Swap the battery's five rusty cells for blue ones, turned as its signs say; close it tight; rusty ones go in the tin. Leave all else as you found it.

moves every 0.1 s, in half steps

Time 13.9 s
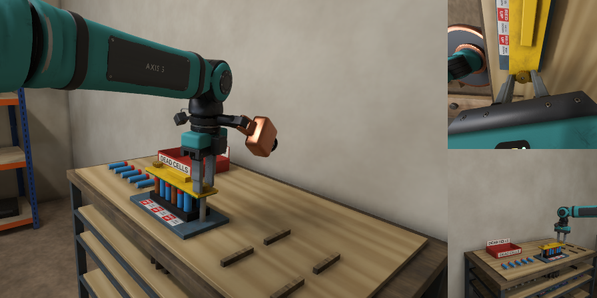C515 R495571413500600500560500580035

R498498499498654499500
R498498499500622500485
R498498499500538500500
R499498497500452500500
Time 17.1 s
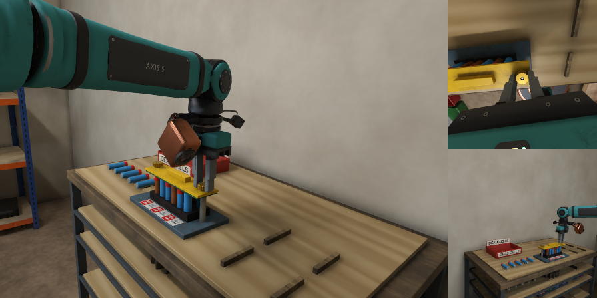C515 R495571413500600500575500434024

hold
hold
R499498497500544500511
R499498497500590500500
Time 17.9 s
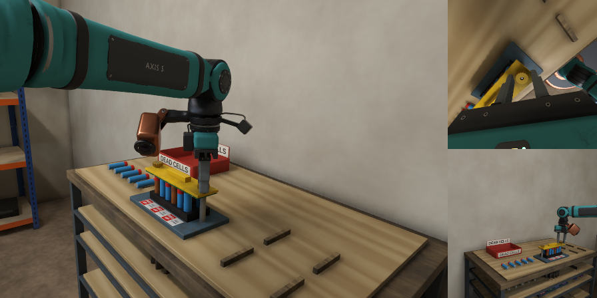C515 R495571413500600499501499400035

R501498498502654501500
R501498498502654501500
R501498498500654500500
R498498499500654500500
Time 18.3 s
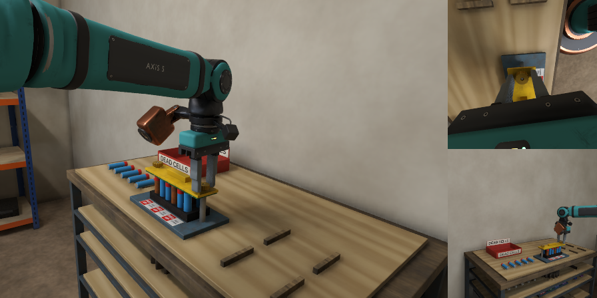C515 R495571413500600499428499430035

R498498499500654500500
R498498499501654498500
R499498497501654498500
R499498497501654498500
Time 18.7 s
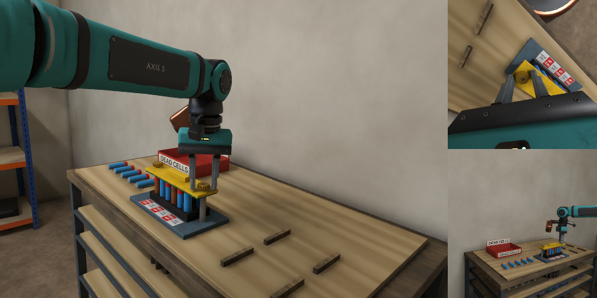C515 R495571413500600499400500504035

R499498497501654498500
R499498497501654498500
R499498497501656498500
R499498497501656498500
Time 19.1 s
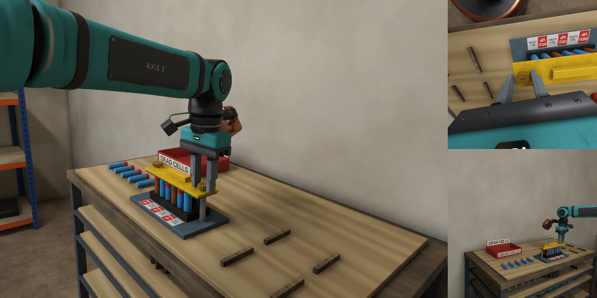C515 R495571413500600499435500576035

R499496497501654498500
R500498500500654500500
R500498500500654500500
R500498500500654500500
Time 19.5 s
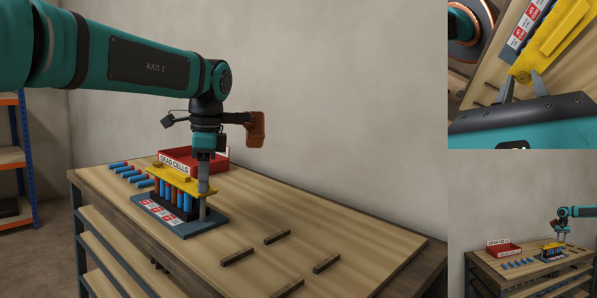C515 R495571413500600500510500599035

R499498497500654500500
R499498497500654500500
R499498497498654499500
R499498497498654499485
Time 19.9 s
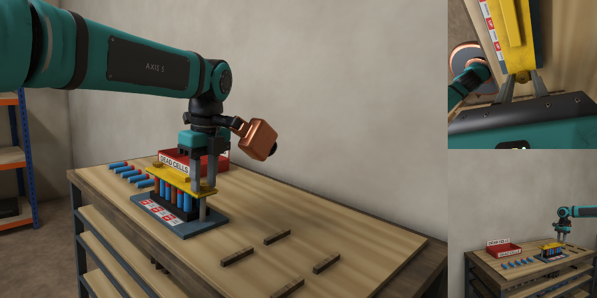C515 R495571413500600500579500561035

R498498499498598499500
R499498497500510500500
R499498497500428500500
R499498497500376500500
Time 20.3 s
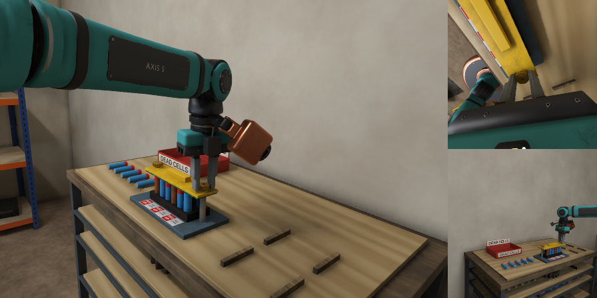C515 R495571413500600500585500553026

R499498497500356500492
R499498497500346500500
R499498497500344500500
R499498497500344500500
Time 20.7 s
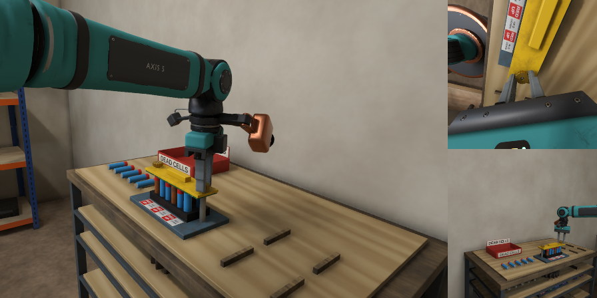C515 R495571413500600500522500598026

R499498497500344500500
R499498497500344500500
R497498497500344500500
R497498497500344500500
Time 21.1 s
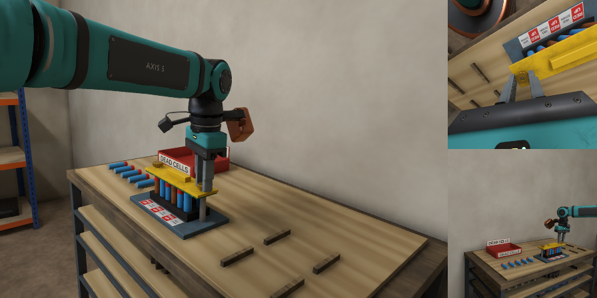C515 R495571413500600500444500583026

R497498497500344500500
R497498497500344500500
R499498497500344500500
R499498497499342502500
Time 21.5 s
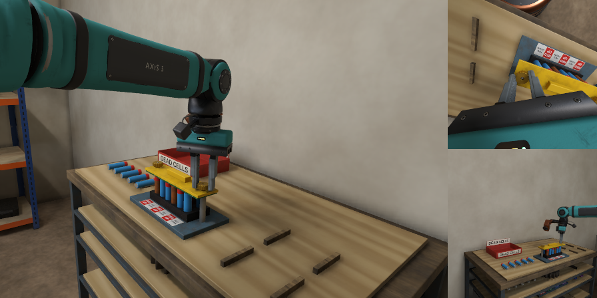C515 R495571413500600500401500517026

R499498497500342500500
R499498497498344499500
R499498497498346499500
R499498497498346499500
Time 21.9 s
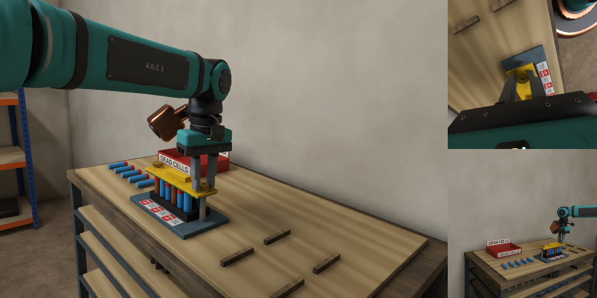C515 R495571413500600500421500439026

R499498497500344500500
R499498497500344500500
R499498497500346500500
R499498497500346500500
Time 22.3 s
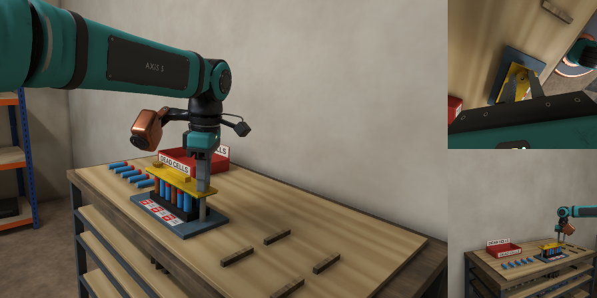C515 R495571413500600500490500400026

R499498497500346500500
R499498497500346500500
R499498497500358500500
R499498497500400500500
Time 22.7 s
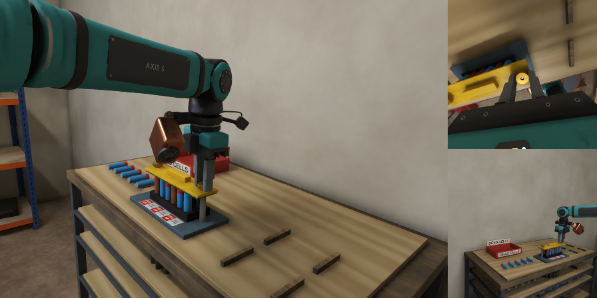C515 R495571413500600500563500423026

R499498497500442500500
hold
hold
hold
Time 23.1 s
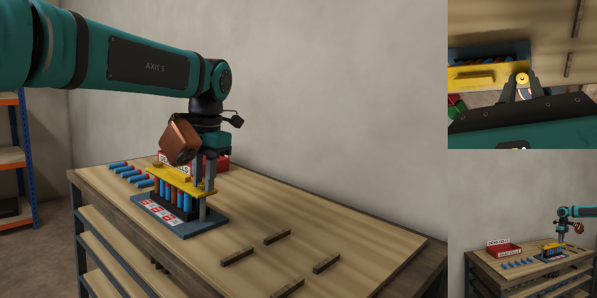C515 R495571413500600500575500434026

hold
hold
R499498497500546500510
R499498497500590500509
R499498497500630500500
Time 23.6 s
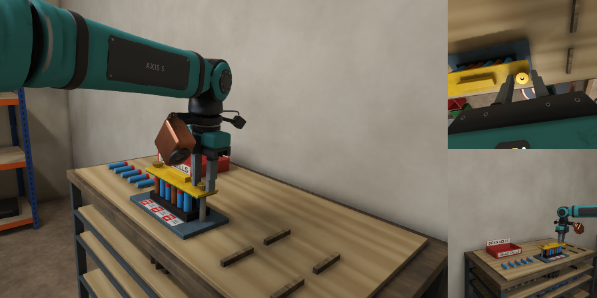C515 R495571413500600500564500423035

R501498498500646500500
R501498498500652500500
R500498500500654500500
R498498499500654500500
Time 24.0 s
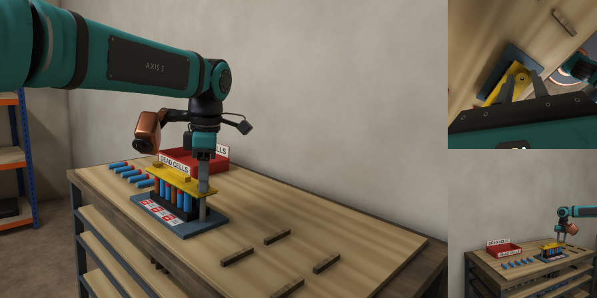C515 R495571413500600500491500400035

R498498499500654500500
R499498497500654500500
R499498497500654500500
R499498497503654499500
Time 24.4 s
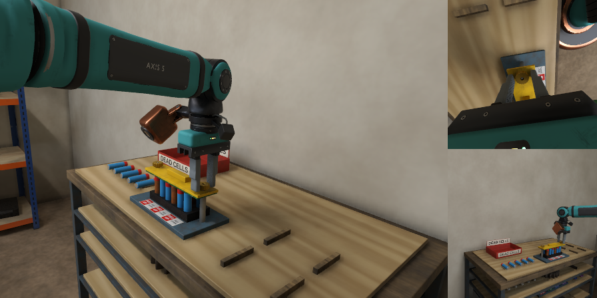C515 R495571413500600499422499438035

R499498497503654499500
R499496497501656498500
R501496498500656500500
R501498498500656500500
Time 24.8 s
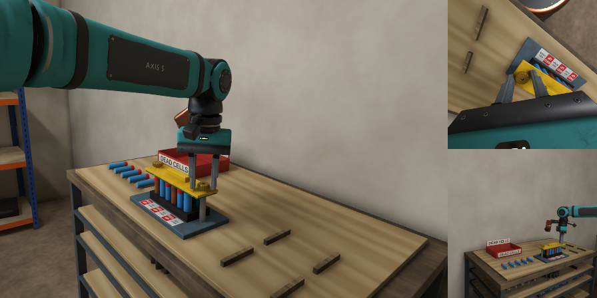C515 R495571413500600499401500515035

R501498498501654498500
R499498497501654498500
R498498499501654498500
R498498499501654498500
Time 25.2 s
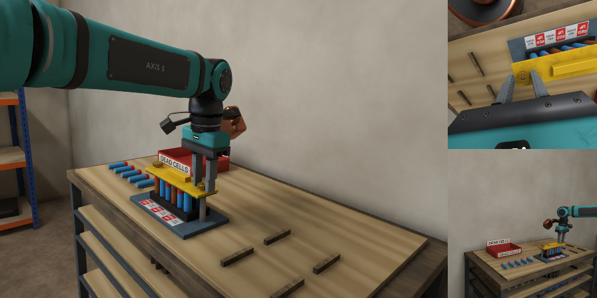C515 R495571413500600500443500582035

R498498499500654500500
R499498497500654500500
R499498497500654500500
R499498497498654499500
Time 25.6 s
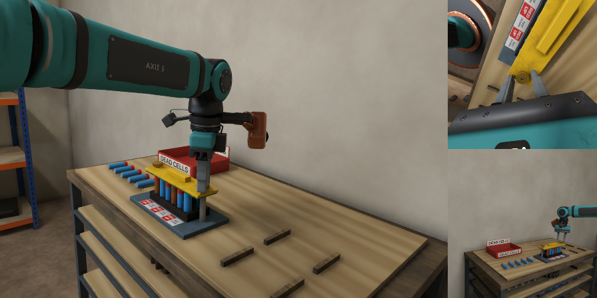C515 R495571413500600500520500598035

R499498497498654499500
R499498497498654499500
R501498498500654500485
R500498500500598500500
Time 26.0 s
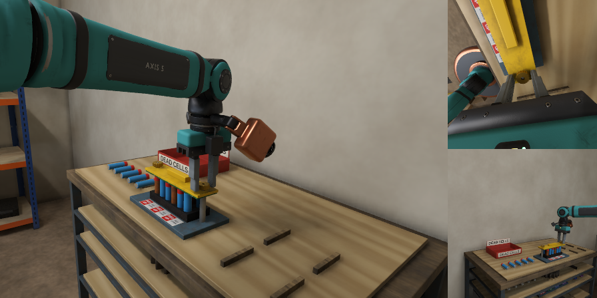C515 R495571413500600500585500553031

R500498500500510500500
R499498497500428500500
R499498497500378500500
R499498497500356500494
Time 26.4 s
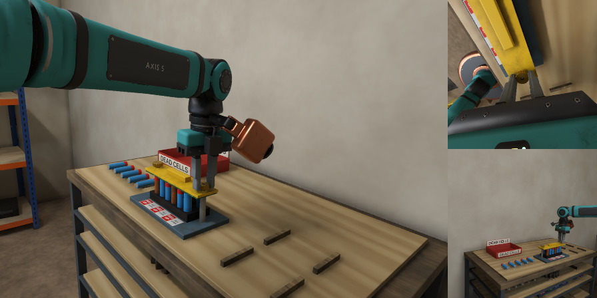C515 R495571413500600500579500561024

R499498497500348500500
R499498497500346500500
R499498497500346500500
R499498497500346500500
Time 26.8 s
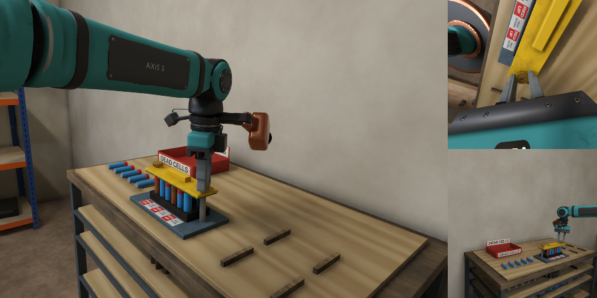C515 R495571413500600500511500599024

R499498497500346500500
R499498497500346500500
R499498497500346500500
R499498497500344500500
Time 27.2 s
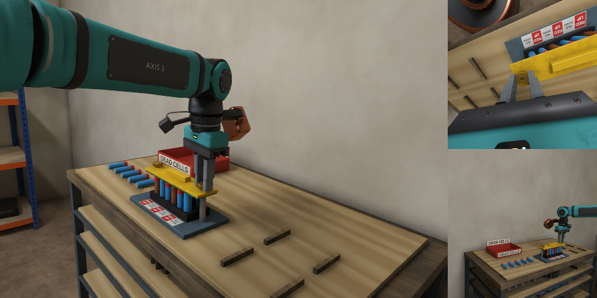C515 R495571413500600500436500577024

R499498497500344500500
R499498497500344500500
R499498497500346500500
R499498497500346500500
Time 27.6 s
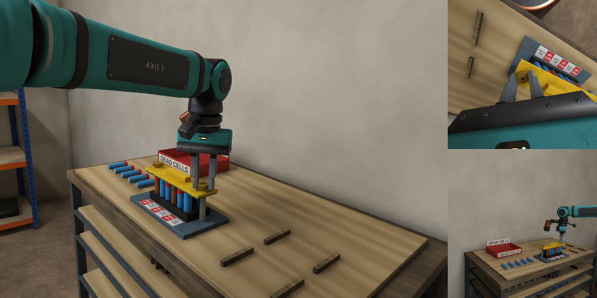C515 R495571413500600500400500505024

R499498497500346500500
R499498497500346500500
R499498497500346500500
R499498497500346500500
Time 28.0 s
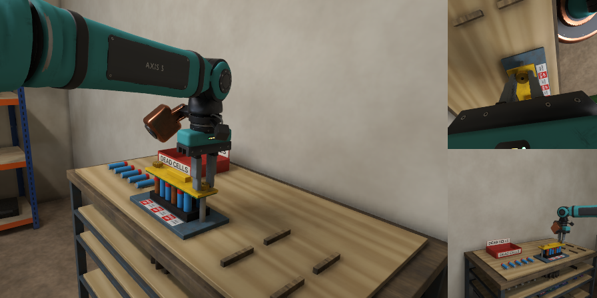C515 R495571413500600500427500431024

R499498497500346500500
R499498497500344500500
R499498497500344500500
R499498497500344500500
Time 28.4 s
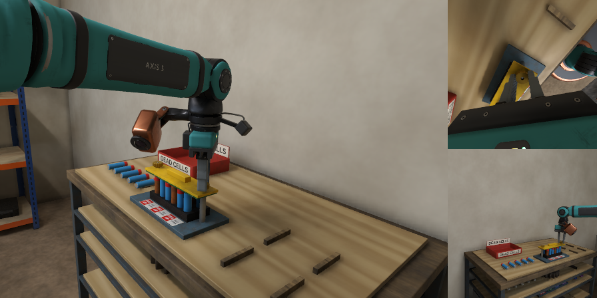C515 R495571413500600500500500400024

R499498497500346500500
R499498497500360500500
R499498497500400500500
hold
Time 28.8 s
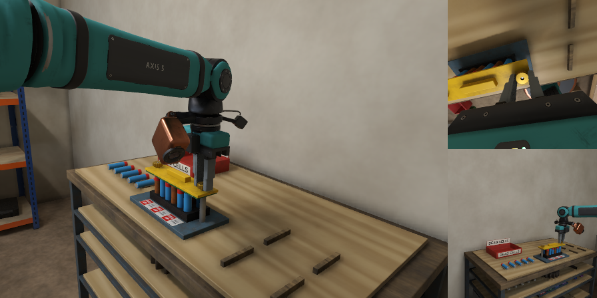C515 R495571413500600500568500427024

R499498497500476500500
hold
hold
hold
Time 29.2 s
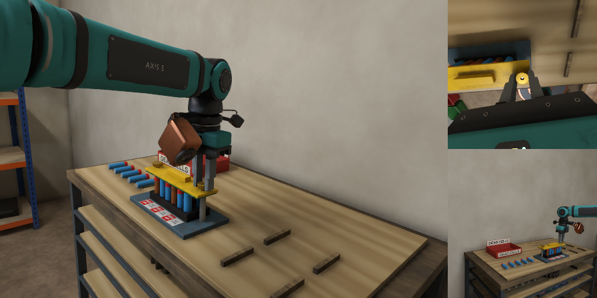C515 R495571413500600500575500434024

hold
R499498497500544500511
R499498497500590500500
R499498497500630500500
R500498500500646500500
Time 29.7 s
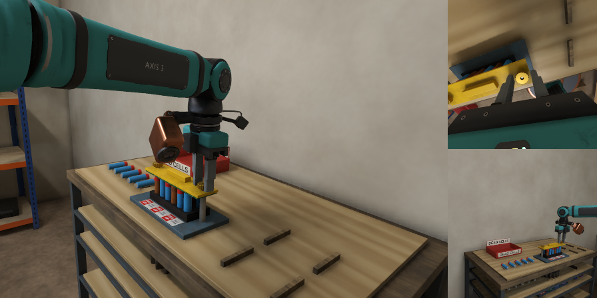C515 R495571413500600500549500413035

R500498500500652500500
R500498500500654500500
R499498497500654500500
R499498497502654501500
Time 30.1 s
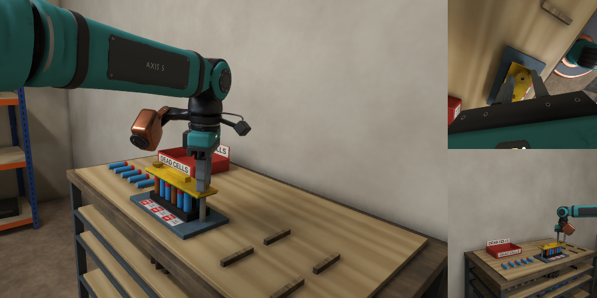C515 R495571413500600499471499404035

R499498497502654501500
R499498497503654499500
R499498497500654500500
R499498497500654500500
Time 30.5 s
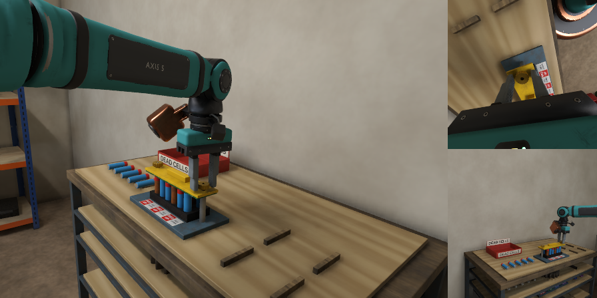C515 R495571413500600500411500455035

R501498498500656500500
R501498498501656498500
R501498498501654498500
R499498497501654498500
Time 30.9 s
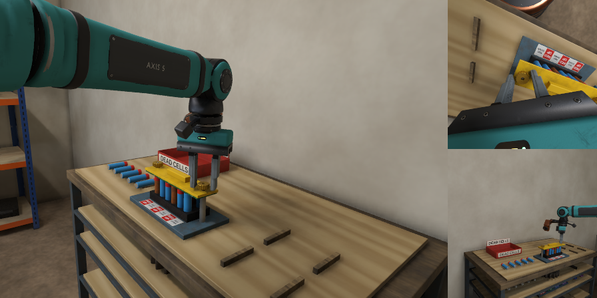C515 R495571413500600500406500534035

R498498499501654498500
R498498499501654498500
R498498499500654500500
R499498497500654500500
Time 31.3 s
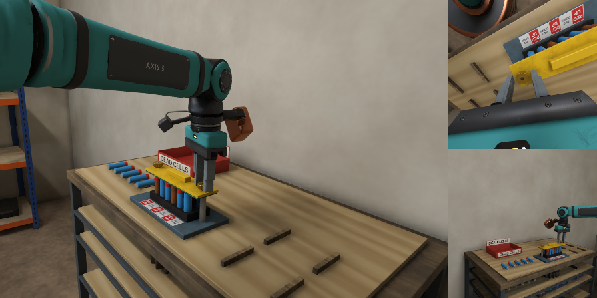C515 R495571413500600500460500592035

R499498497500654500500
R499498497500654500500
R499498497498654499500
R499498497498656499500
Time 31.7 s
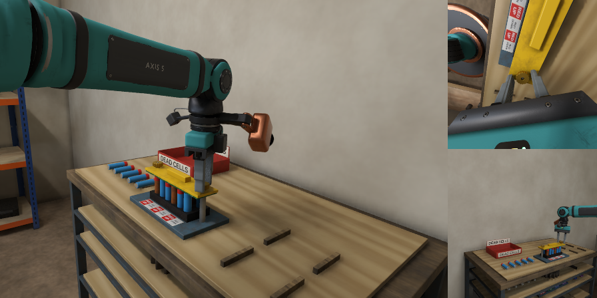C515 R495571413500600500539500592035

R501498498498656499500
R500498500500654500485
R500498500500598500500
R498496499500510500500
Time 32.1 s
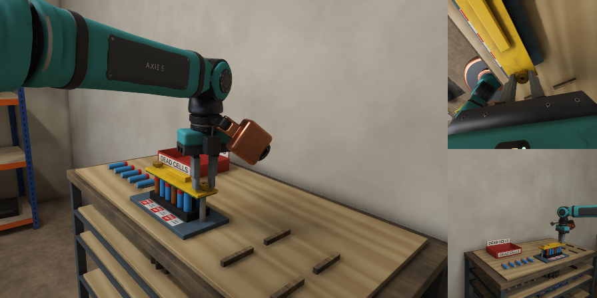C515 R495571413500600500593500538026

R498496499500428500500
R498496499500376500492
R499496497500354500500
R499496497500346500500
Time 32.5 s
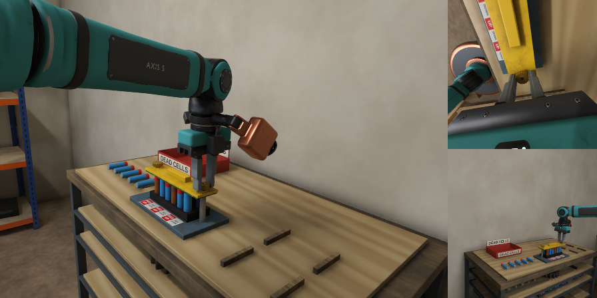C515 R495571413500600500566500575026

R499496497500344500500
R499496497500346500500
R499496497500346500500
R499496497500346500500
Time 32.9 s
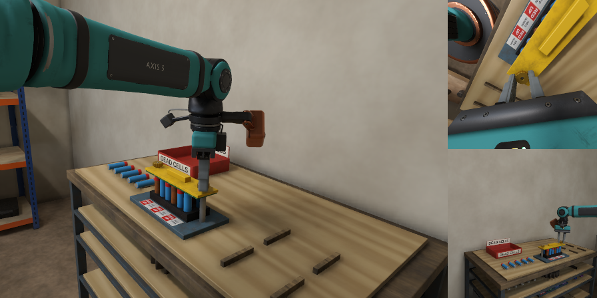C515 R495571413500600500491500600026

R499496497500346500500
R499496497499346502500
R499498497499346502500
R499498497499346502500
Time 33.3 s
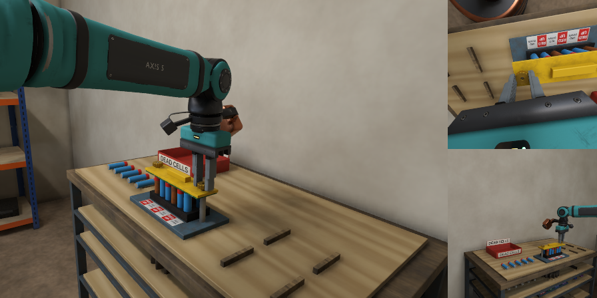C515 R495571413500600500421500562026

R499498497500344500500
R499498497500344500500
R499498497500344500500
R499498497499346502500
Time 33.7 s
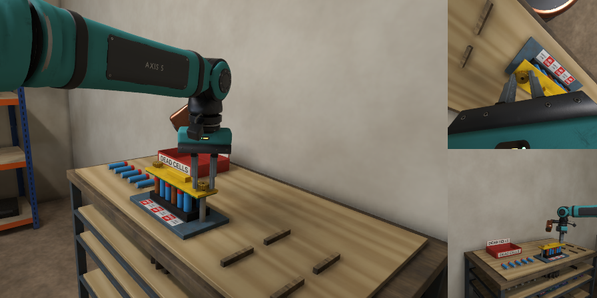C515 R495571413500600500401500485026

R499498497500346500500
R499498497500346500500
R499498497498346499500
R499498497498346499500
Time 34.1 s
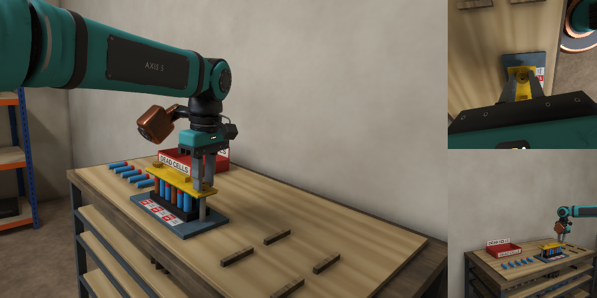C515 R495571413500600501443500418026

R499498497498346499500
R499498497500346500500
R501498498500346500500
R501498498500344500500
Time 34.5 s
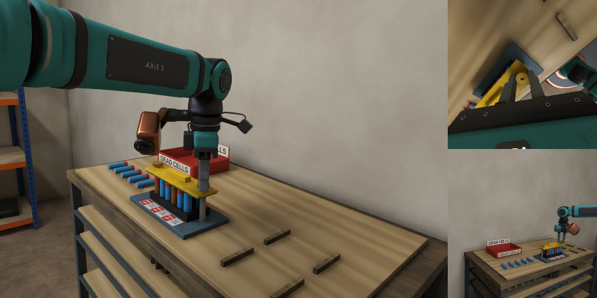C515 R495571413500600500520500402026

R501498498498358499500
R499498497498398499500
hold
hold
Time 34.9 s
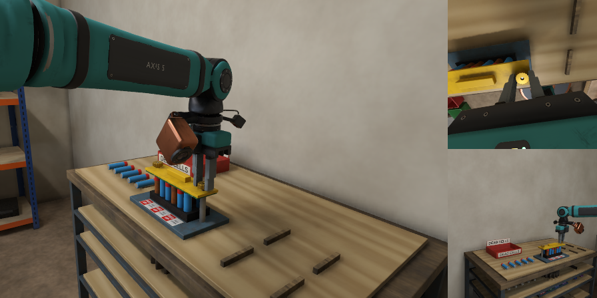C515 R495571413500600499573500432026

hold
hold
hold
R501496498
R501494498
